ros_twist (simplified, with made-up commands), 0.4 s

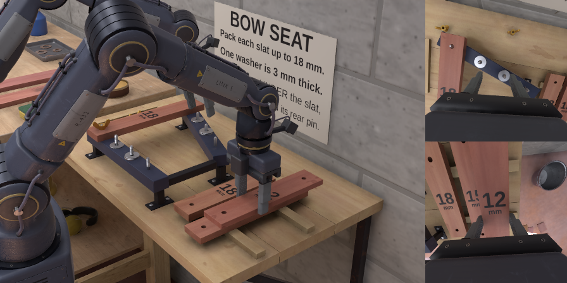R 483 -334 88, 0 0 -100, 5 -100 0, 57. L 601 33 132, 23 3 -97, 16 -99 0, 61. Base. Camera -152 -1135 735, 50 74 -45, 83 -56 -1

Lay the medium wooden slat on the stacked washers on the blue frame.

right_twist: {linear: {x: -0.017, y: 0.212, z: 0.088}, angular: {x: 0.00, y: 0.00, z: 0.00}}
right_gripper: {position: 0.047}
left_twist: {linear: {x: -0.033, y: 0.225, z: 0.007}, angular: {x: -0.05, y: 0.15, z: 1.11}}
left_gripper: {position: 0.061}
cmd_vel: {linear: {x: 0.000, y: 0.000}, angular: {z: 0.000}}
